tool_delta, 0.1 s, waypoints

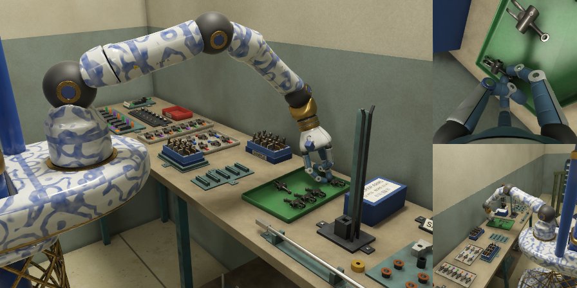R 294 518 1025, 31 91 -28, -59 42 69, 20, tips 0 28 103, 11 5 146, -13 6 146. Base. Camera 539, -1 37 93, 100 4 0

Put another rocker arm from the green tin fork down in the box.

R501502506500501499498t500500500i493499500m509498499 B500501500
